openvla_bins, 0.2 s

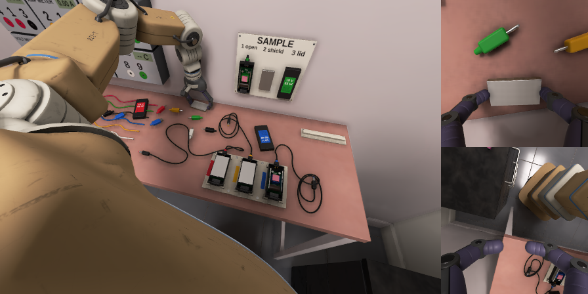R 358 207 241, 0 59 81, -100 -4 2, 27, tips 0 -22 130, 0 21 130. L -91 -185 762, 5 50 86, -91 -33 24, 71, tips 0 44 145, 0 -43 145. Base. Head 42 54. Camera 524, 0 -59 -81

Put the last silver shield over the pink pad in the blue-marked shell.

128 128 128 128 128 128 54 128 128 128 128 128 128 132 132 125 128 130 131 113 128 128 128 128 128 128 128 128 128 128 128
